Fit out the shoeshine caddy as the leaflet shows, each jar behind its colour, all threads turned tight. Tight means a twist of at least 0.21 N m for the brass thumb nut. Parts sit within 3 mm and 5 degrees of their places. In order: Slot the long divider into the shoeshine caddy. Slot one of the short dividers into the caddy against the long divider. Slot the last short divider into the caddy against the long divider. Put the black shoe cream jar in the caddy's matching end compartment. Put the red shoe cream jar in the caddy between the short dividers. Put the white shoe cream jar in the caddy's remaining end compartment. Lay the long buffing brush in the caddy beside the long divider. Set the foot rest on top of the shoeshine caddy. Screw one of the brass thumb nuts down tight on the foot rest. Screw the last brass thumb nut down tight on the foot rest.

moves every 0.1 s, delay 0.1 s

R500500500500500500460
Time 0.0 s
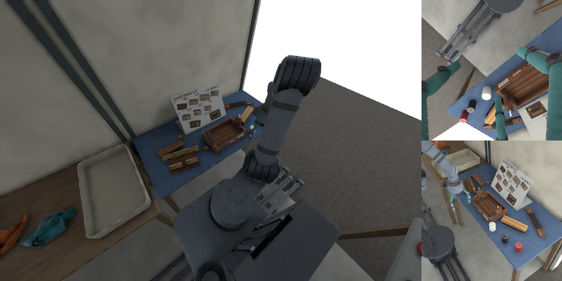C552 R565655380500600500419500441128e551543337

R495501500500500500460
R488503500500499500460
R475506501500498500460
R461510501500498500460
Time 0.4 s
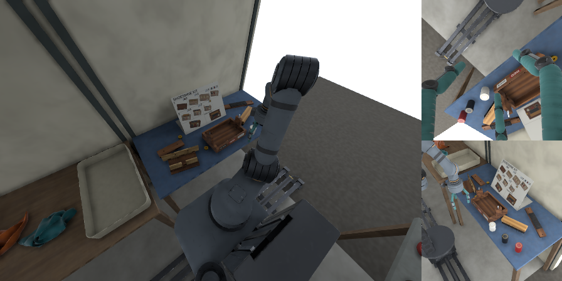C552 R562655380500600500419500441108e549543337

R452512501500497500460
R447513501500496500460
R445513501500496500460
R446514501500497500464
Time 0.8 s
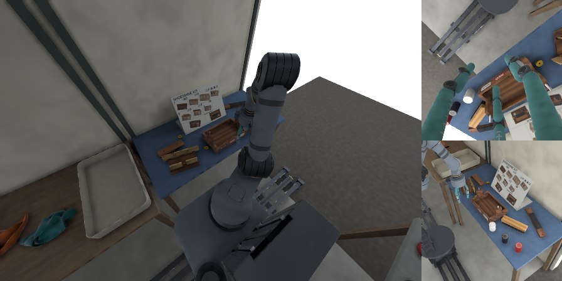C552 R541661380501600500422500437072e539542341

R445514501500497501500
R445513501500497501500
R446513501500496501500
R445514501500496501500
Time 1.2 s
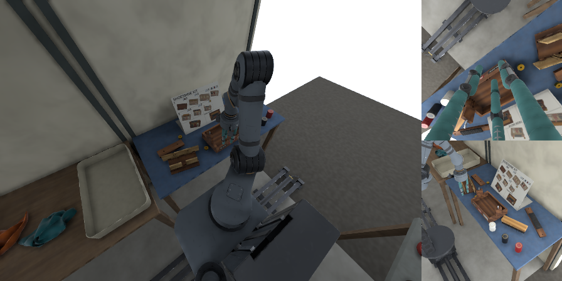C552 R518667380501600500425500433040e525544347

R445514501500497501500
R445514501500497500500
R446513501500496500500
R445513501500496501500
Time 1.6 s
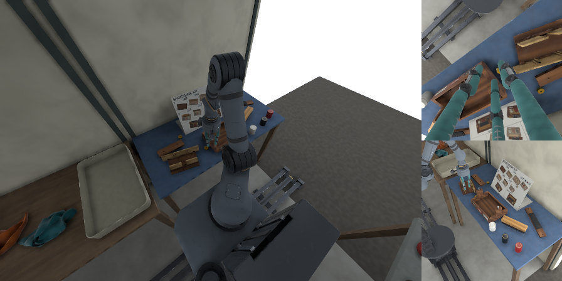C552 R494673381501600499429500430040e508547353

R446513501501496501500
R446514501501497501500
R445514501500497501500
R445513501500496501500
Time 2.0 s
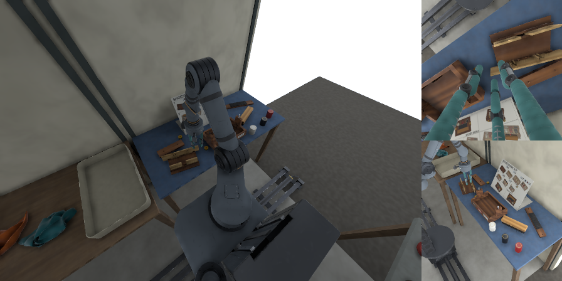C552 R471679381501600500433500426040e490553357

R447513501500496501500
R451512501500497501500
R459510501501498501500
R472507500501498501500
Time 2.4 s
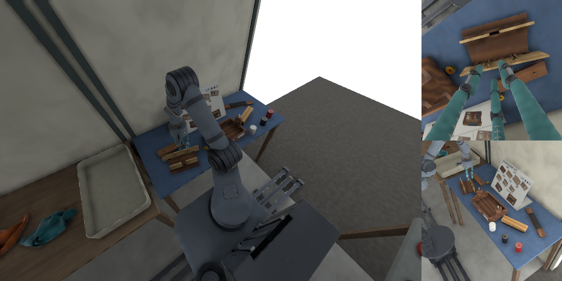C552 R449684381501600499436500423040e473560358

R485503500
hold
R500500501
hold
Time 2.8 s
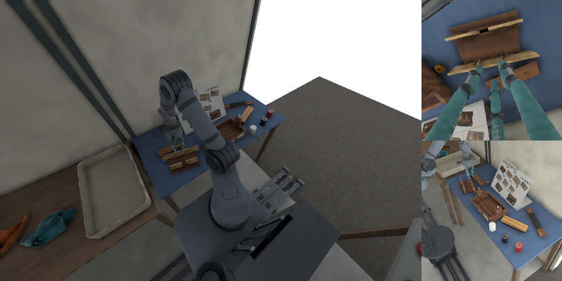C552 R443685381500600500437500422040e467563358

hold
R500503500
R501508500
R502517501
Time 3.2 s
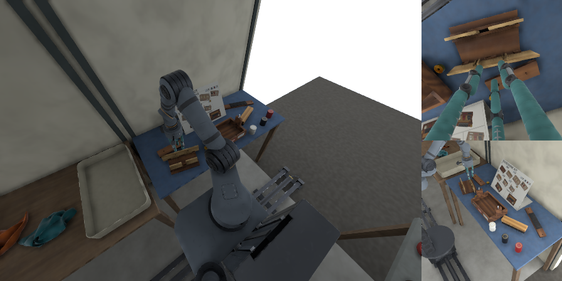C552 R443687381500600500437500422040e467563358

R502525502
R501528501
R500526500
R500521500
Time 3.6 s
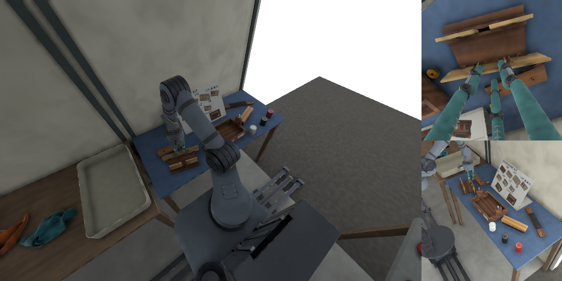C552 R444697382500600500438500422040e464570362

R500515500500500500467
R500509500
hold
R500501500
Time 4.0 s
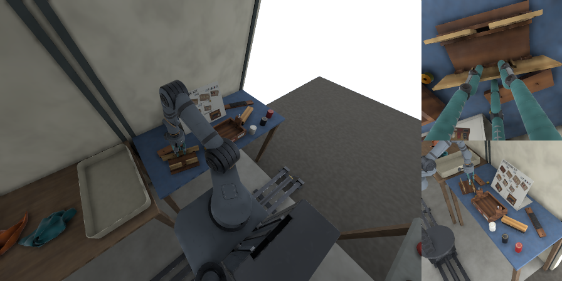C552 R444703382500600500437500422040e462575364

hold
hold
hold
hold
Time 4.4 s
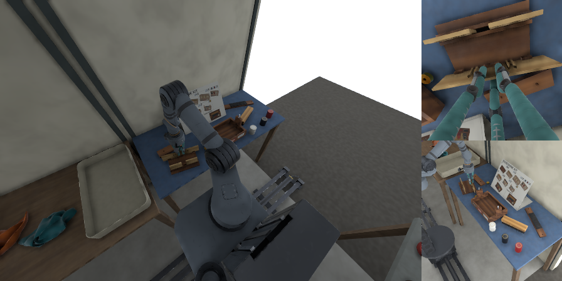C552 R444703382500600500437500422019e462576364

hold
hold
hold
R500493500
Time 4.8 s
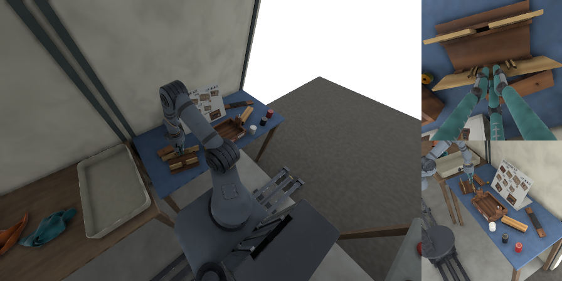C552 R444703382500600500438500422012e462576364

R500484500500500500504
R500472500
R501463500
R503458500
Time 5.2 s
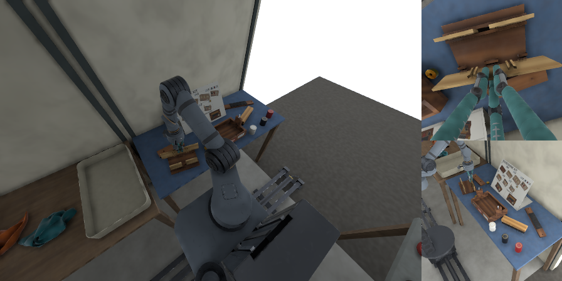C552 R444694382500600500438500422012e464570362

R507456501
R514459503
R521462504
R532467506
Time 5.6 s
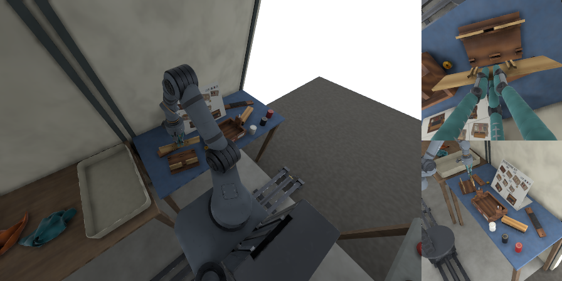C552 R448676383500600500438500422012e472558356

R541473509500499500500e539484494
R548482511e541488498
R551489511
R551492514499499499500
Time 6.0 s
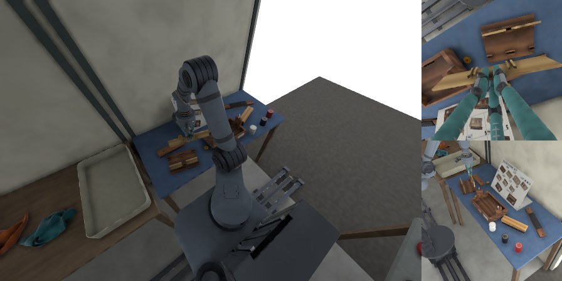C552 R466666387499600500438500421012e488550353

R549494518
R548494522500499499500
R547494526
R544494530501499500500
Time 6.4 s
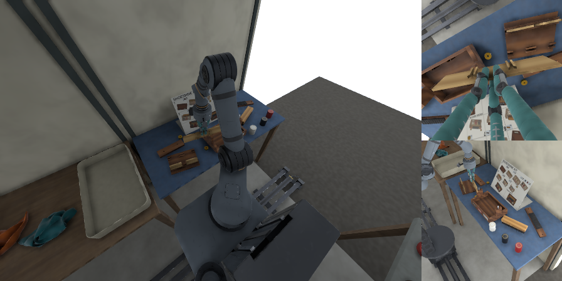C552 R487663395500600500440500420012e503549355

R542494533
R539494536500499499500
R538494538500499499500
R537495539501499500500
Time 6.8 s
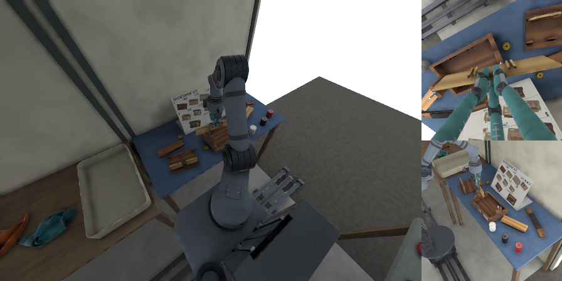C552 R505661409500600499441499419012e513552362

R536495538
R534498535501499500500
R530502531
R519508520
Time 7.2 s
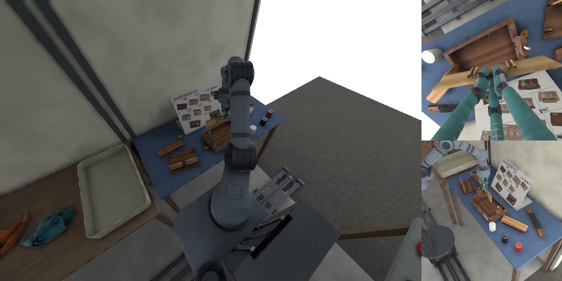C552 R520659425499600499442499419012e521560371

R508511510
R501508503
hold
hold
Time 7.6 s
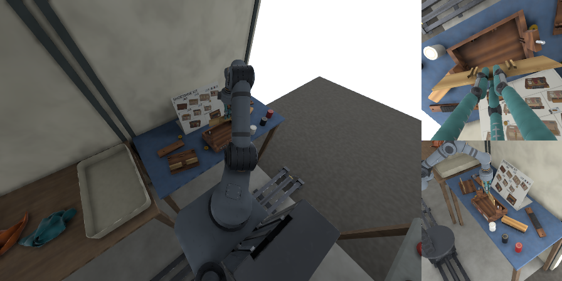C552 R523663429500600500442500419012e524565375

hold
R500507499
R499516499
R499527500
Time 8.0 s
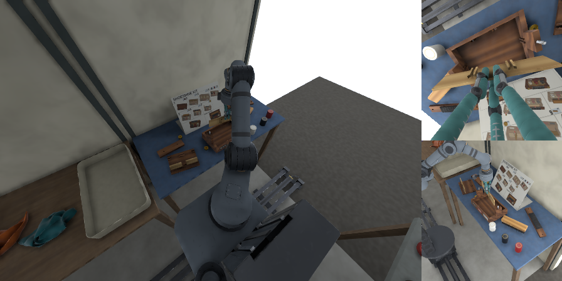C552 R523665429500600500442500419012e524565375

R499534500500499499500
R499536500501493500500
R499533500501487500500
R501529500501486500500
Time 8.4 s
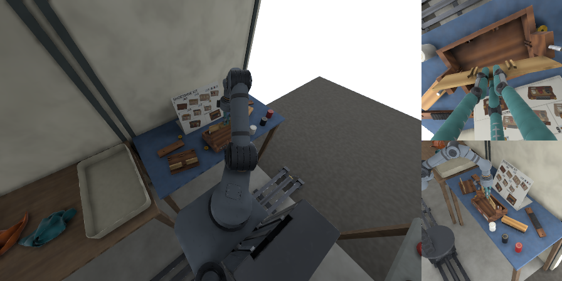C552 R523679428500600500448500415012e524571379

R501526501500488500500
R501522500500493500500
R500517500
R500513500
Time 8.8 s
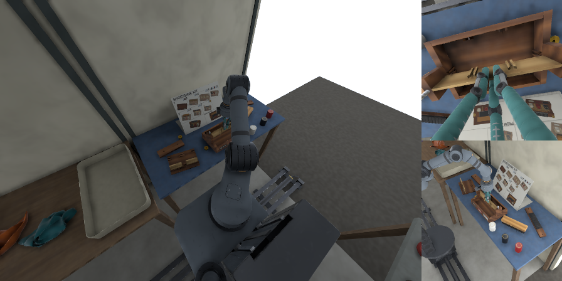C552 R523690428500600500460500408012e524578382

R500510500
R500506500
hold
hold
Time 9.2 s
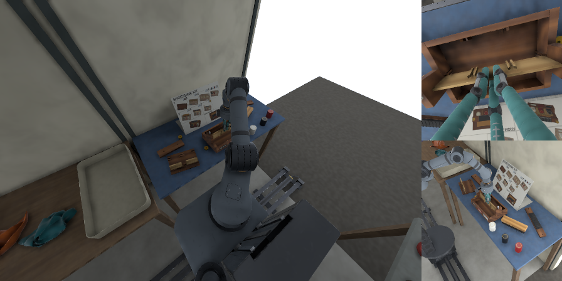C552 R523694429500600500460500408012e524581384

hold
R500505500
R500510500
R500515500
R500517500
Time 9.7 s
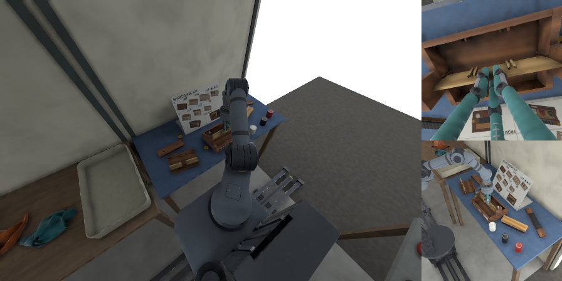C552 R523696429500600500460500408012e524583384

R500514500
R500509501500500500522
hold
R500501500
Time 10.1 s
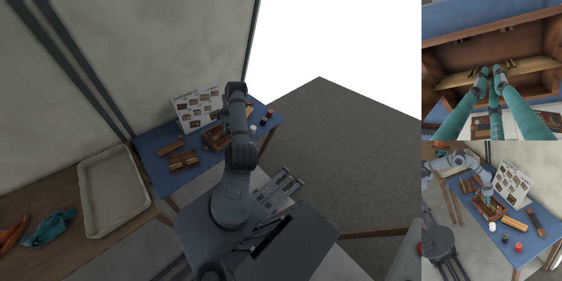C552 R523702429500600500460500408017e524587386

hold
hold
hold
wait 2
R500493500
